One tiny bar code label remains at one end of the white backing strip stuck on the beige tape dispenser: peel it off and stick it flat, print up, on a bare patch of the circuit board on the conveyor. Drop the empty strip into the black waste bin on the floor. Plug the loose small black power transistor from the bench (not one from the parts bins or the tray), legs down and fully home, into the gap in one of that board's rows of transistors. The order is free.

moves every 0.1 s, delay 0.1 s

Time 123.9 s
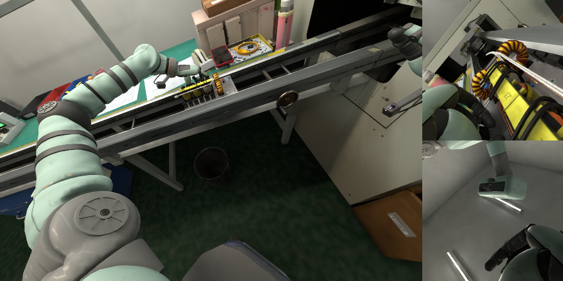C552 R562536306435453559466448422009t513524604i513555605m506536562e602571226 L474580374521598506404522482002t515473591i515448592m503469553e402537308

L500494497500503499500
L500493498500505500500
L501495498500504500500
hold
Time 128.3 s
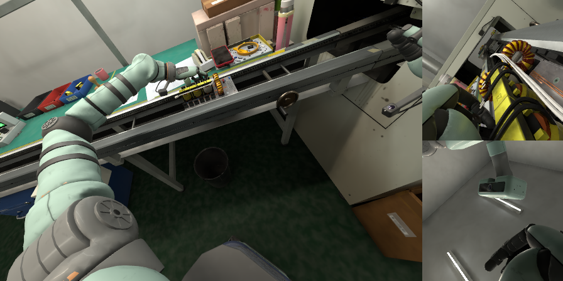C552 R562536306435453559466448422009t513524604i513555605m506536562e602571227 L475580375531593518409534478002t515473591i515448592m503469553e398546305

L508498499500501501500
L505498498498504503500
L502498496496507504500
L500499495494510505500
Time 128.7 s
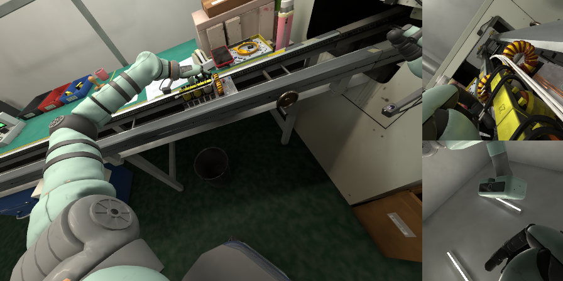C552 R562536306435453559466448422009t513524604i513555605m506536562e601571226 L478580375529595515407531481002t515473591i515448592m503469553e401547308

L500499496493511506500
L501499497496507504500
hold
hold
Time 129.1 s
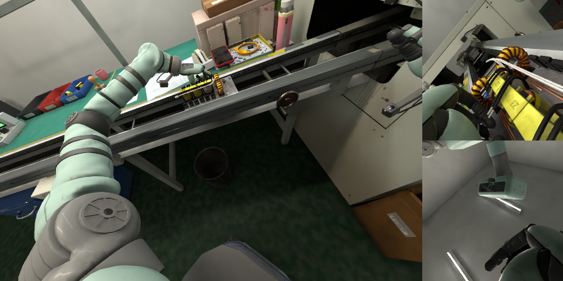C552 R562536306435453560466448422009t513524604i513555605m506536562e601571226 L478580374524597504403524491002t515473591i515448592m503469553e406549311

hold
L497498498
L495498498
L494497497
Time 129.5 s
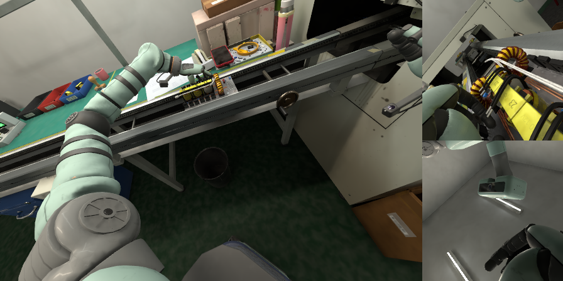C552 R562536306435453559466448422009t513524604i513555605m506536562e601571226 L477580374524597505403524491002t515473591i515448592m503469553e405549311

L493498497
L494498497
L495498498
L497498498
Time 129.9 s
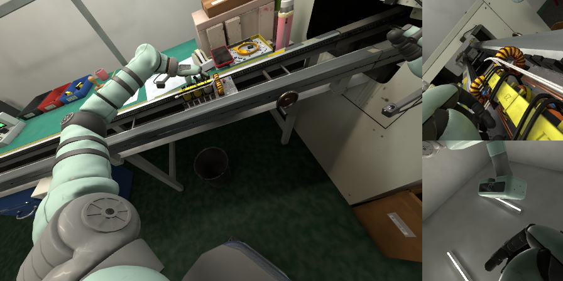C552 R562536306435453559466448422009t513524604i513555605m506536562e601571226 L475580373524597505403524491002t515473591i515448592m503469553e403548309

hold
hold
hold
L498498499503497497500
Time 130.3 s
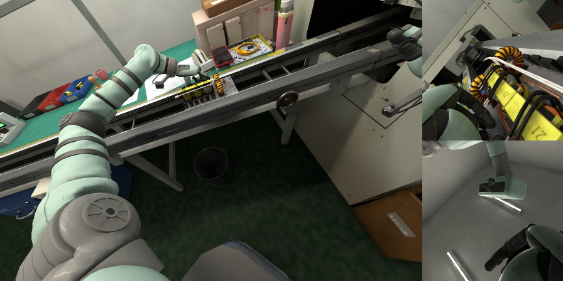C552 R562536306435453559466448422009t513524604i513555605m506536562e601571226 L474580373524597505403524491002t515473591i515448592m503469553e403548309

L496498499506493495500e489506491
L494498498508492495500e486506488
L494498498509493495500e487504489
L497499498506496496500e493503494
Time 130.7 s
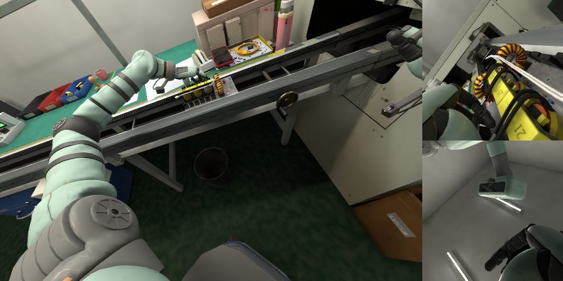C552 R562536306435453559466448422009t513524604i513555605m506536562e602571227 L473580374529594516406531484002t515473591i515448592m503469553e397548304

L499501498
hold
L499502499
Lt500501500
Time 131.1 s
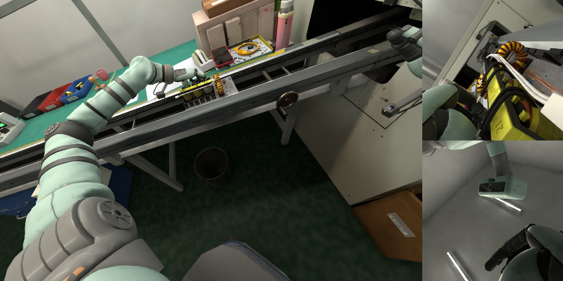C552 R562536306435453559466448422009t513524604i513555605m506536562e601571227 L473580374531593520408534483002t515473591i515448592m503469553e396548304

hold
L500501499500500500500
hold
hold
